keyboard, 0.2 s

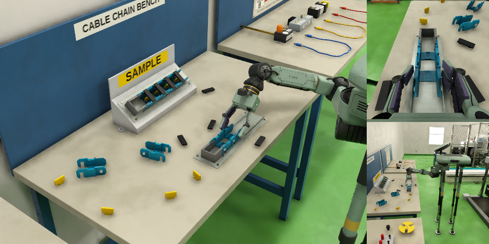R 179 887 1271, -45 65 -62, -81 0 59, 65. Base. Camera 930, 0 56 83, 100 0 0

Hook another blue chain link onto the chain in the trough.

> z5
